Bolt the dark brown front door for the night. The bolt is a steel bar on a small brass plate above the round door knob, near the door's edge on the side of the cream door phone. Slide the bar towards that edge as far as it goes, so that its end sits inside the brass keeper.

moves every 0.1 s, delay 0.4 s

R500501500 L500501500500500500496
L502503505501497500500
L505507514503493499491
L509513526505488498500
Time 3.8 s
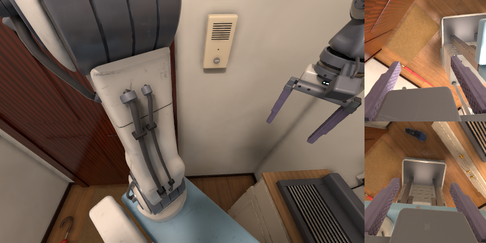C547 R564568306500600500574500433080e554504233 L439557340500600500574500433080e485503282

L513519539508483497490
L516524550509479497500
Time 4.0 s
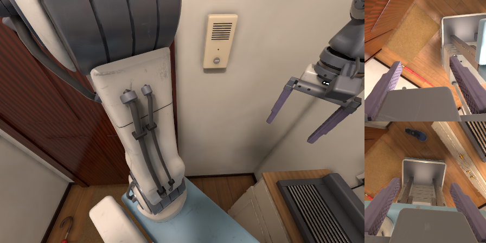C547 R564568306500600500574500433080e554504233 L439557340500600500574500433076e485503282

L519529559510477496489
L521533564510476496500
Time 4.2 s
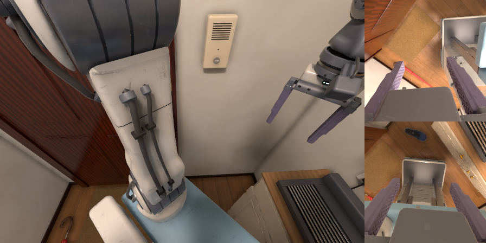C547 R564568306500600500574500433080e554504233 L440558342500600502576501436067e484503282

L521536567511476496500
L520538565511475496500
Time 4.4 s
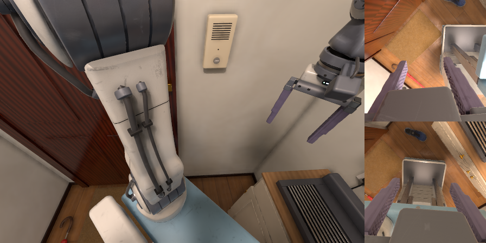C547 R564568306500600500574500433080e554504233 L442561347501600505582502443057e484503284

L518541562512475496500
L514543555512475496500
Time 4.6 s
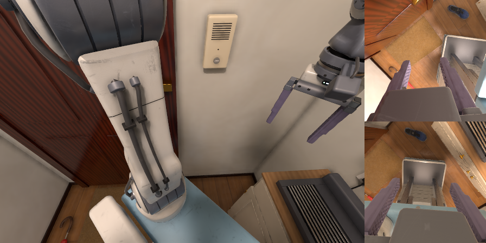C547 R563568306500600500574500433080e554504233 L445565356502599510588503453046e482503286

L510544545512476496500
L505541534510478497500
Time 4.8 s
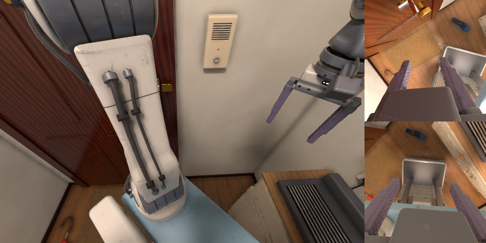C547 R564568306500600500574500433080e554504233 L448570366502599516593503465046e480504290

L502537525509480497500
L500530517507485498500
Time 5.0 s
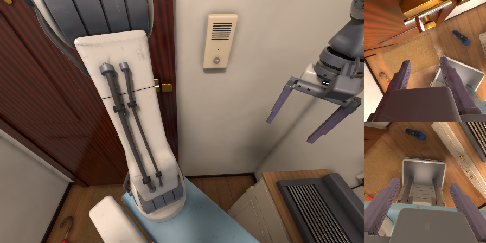C547 R563568306500600500574500433080e554504233 L451576376502598522597503477046e479504294

L500523511
L500515506
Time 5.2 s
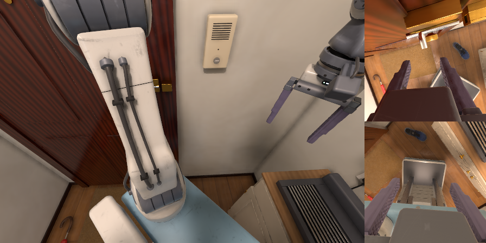C547 R564568306500600500574500433080e554504233 L452583382501596527599502490046e478505298

L500509503
L500505501
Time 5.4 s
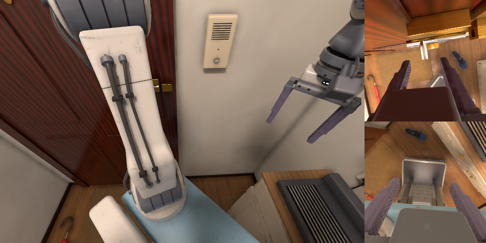C547 R564568306500600500574500433080e554504233 L453588386499595531600501500046e478506300

hold
hold
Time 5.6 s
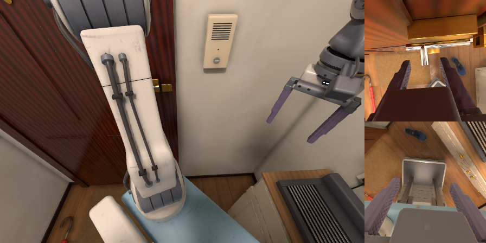C547 R564568306500600500574500433080e554504233 L453592388498594534600500505046e477506302

hold
hold
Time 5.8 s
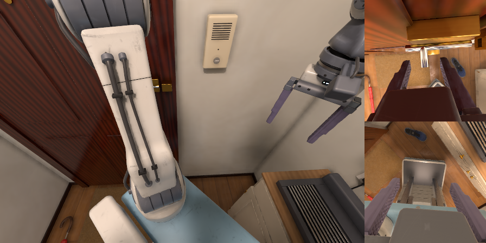C547 R564568306500600500574500433080e554504233 L453593388498594534600500506046e477506302

hold
hold
L500502500
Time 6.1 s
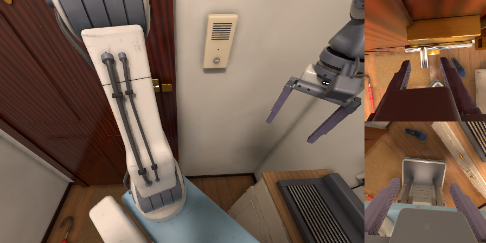C547 R564568306500600500574500433080e554504233 L453593388498594534600500506046e477506303

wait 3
L499502500
L499508502
L498515505500500500484
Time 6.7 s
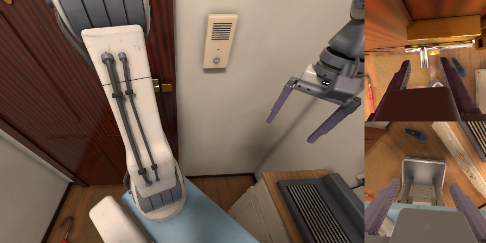C547 R563568306500600500574500433080e554504233 L453593389498594534600500506046e477506303

L498518506
L499516506
L499511504
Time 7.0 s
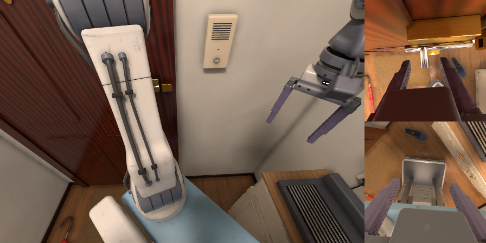C547 R564568306500600500574500433080e554504233 L453594389498594534600500506046e477506303

hold
hold
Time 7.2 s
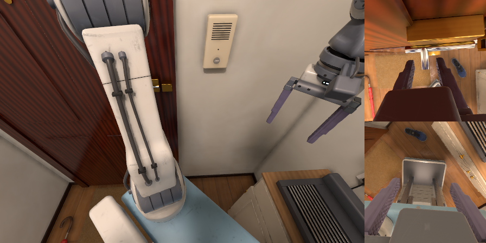C547 R564568306500600500574500433080e554504233 L452596389498594534600500506030e477507304

L500502500500500500470
hold
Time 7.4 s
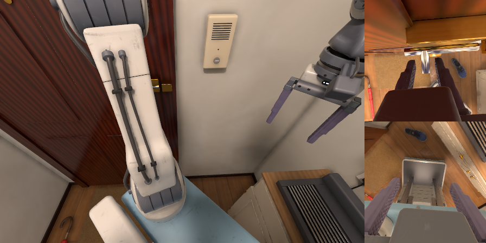C547 R564568306500600500574500433080e554504233 L452598390498594534600500506030e476507306

hold
hold
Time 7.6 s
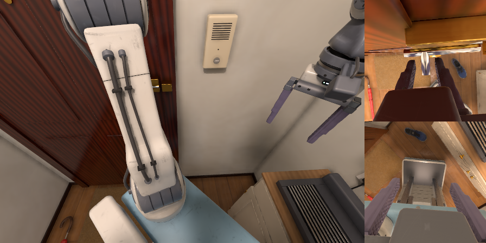C547 R563568306500600500574500433080e554504233 L452599391498594534600500506030e476507306

L500501500
L503501500
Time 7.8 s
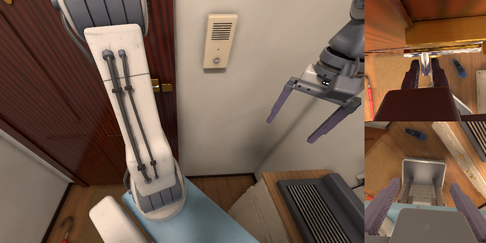C547 R564568306500600500574500433080e554504233 L452599391498594534600500506014e476507307

L507501500
L513501501
L519501501
L521501501
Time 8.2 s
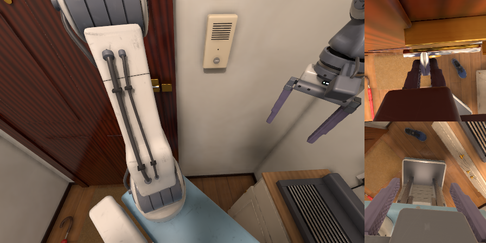C547 R563568306500600500574500433080e554504233 L452599391498594534600500506013e476507307

L521501501
L519501501
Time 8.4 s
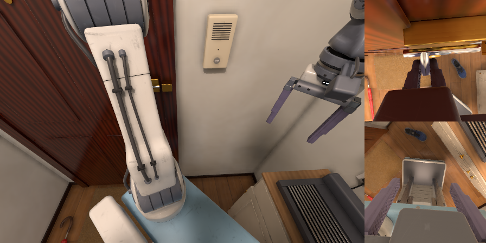C547 R564568306500600500574500433080e554504233 L454599391498594534600500506013e476507306

L516501501
L512501501
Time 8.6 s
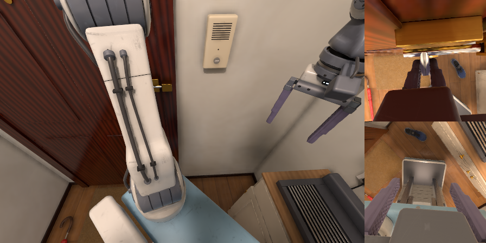C547 R563568306500600500574500433080e554504233 L456599391498594534600500506013e477507306

L509501501
hold
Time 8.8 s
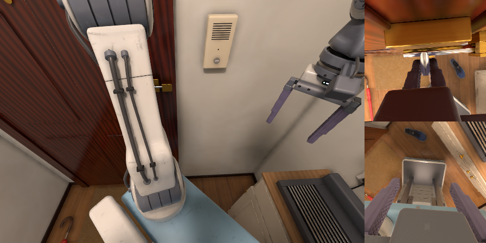C547 R564568306500600500574500433080e554504233 L459599391498594534600500506013e478507306

hold
hold
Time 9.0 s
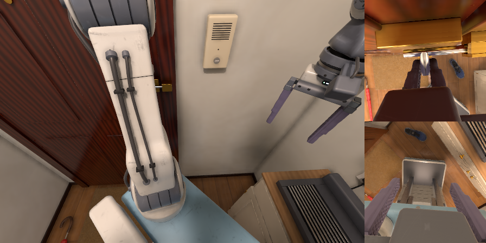C547 R564568306500600500574500433080e554504233 L461599391498594534600500506013e478507305

hold
L503501500500500500527
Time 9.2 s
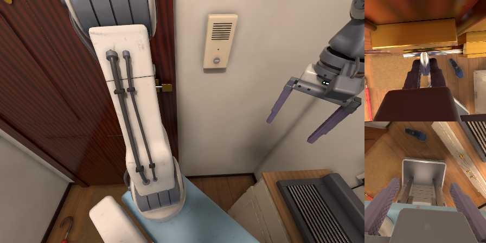C547 R564568306500600500574500433080e554504233 L462599391498594534600500506013e479507305

hold
L501501500500500500500
hold
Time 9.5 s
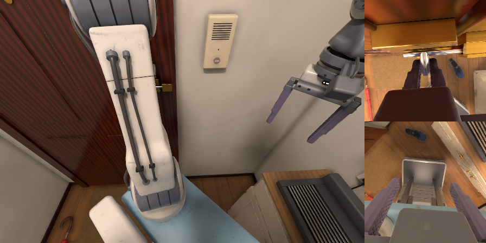C547 R564568306500600500574500433080e554504233 L462599391498594534600500506013e479507305

R500501500 L500498499500500500505
L500493497
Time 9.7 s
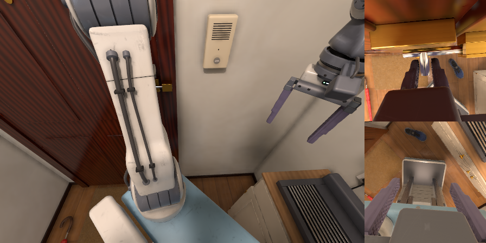C547 R564568306500600500574500432080e554504233 L463599391498594534600500506034e479507305

L500484493500500500512
L500475489
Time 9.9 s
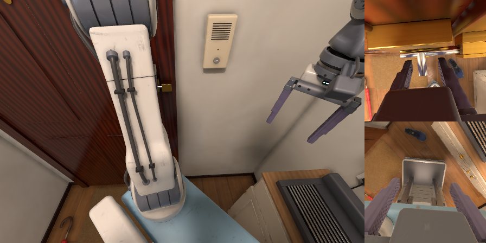C547 R563568306500600500574500432080e554504233 L463599391498594534600500506040e479507305

L500467483500500500515
L501461479
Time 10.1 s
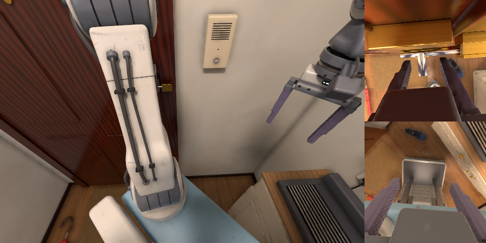C547 R564568306500600500574500433080e554504233 L463599391498594534600500506045e479507305

L501460476500500500508
L502463476
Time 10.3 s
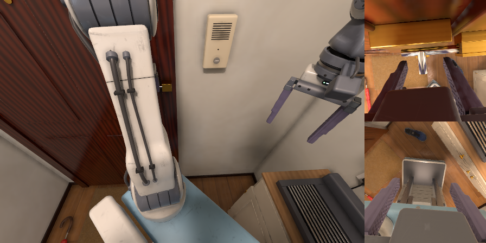C547 R564568306500600500574500433080e554504233 L463597390498594534600500506057e479506304

L501470478
L501477481
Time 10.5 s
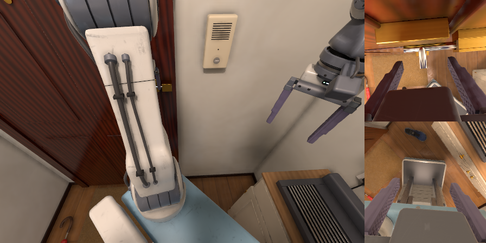C547 R564568306500600500574500433080e554504233 L463593388498594534600500506072e480505300

L501484486
hold
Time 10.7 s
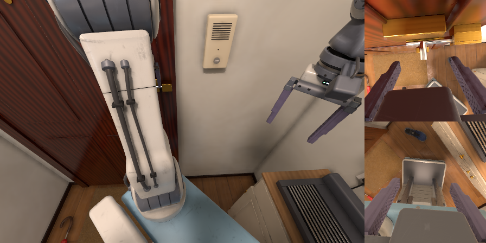C547 R564568306500600500574500433080e554504233 L463586385498594535600500506080e481504295

hold
hold
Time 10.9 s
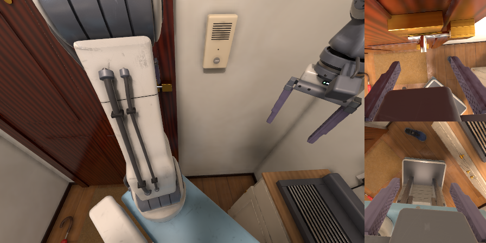C547 R564568306500600500574500433080e554504233 L464581382498594535600500506080e482504290

hold
hold
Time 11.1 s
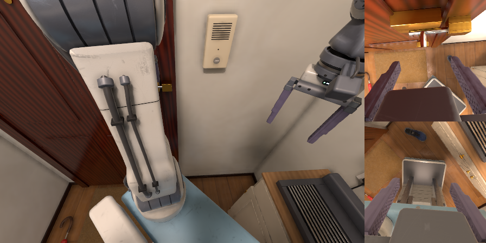C547 R564568306500600500574500433080e554504233 L464578379498594535600500506080e483504287

hold
hold
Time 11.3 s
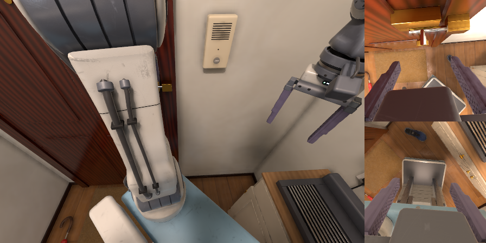C547 R564568306500600500574500433080e554504233 L464577378498594534600500506080e483503286

hold
hold
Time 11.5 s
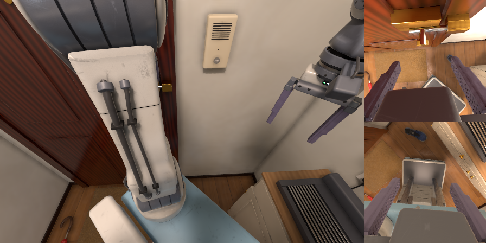C547 R564568306500600500574500433080e554504233 L464577378498594534600500506080e483503286

hold
hold
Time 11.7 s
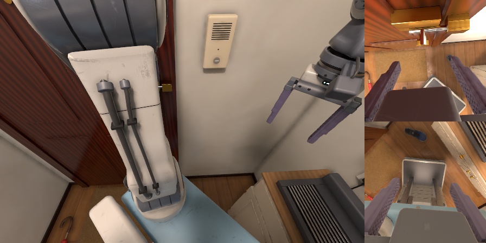C547 R564568306500600500574500433080e554504233 L464577378498594534600500506080e483503286

hold
hold
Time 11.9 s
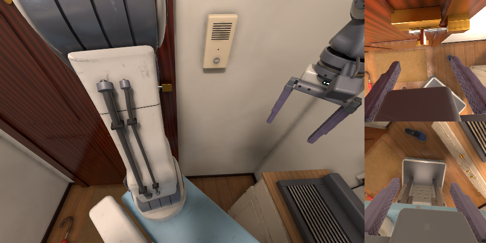C547 R564568306500600500574500433080e554504233 L464577378498594534600500506080e483503286

hold
hold
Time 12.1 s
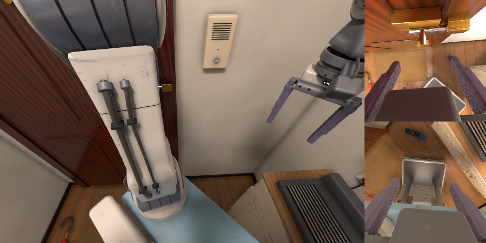C547 R564568306500600500574500433080e554504233 L464577378498594534600500506080e483503286

done
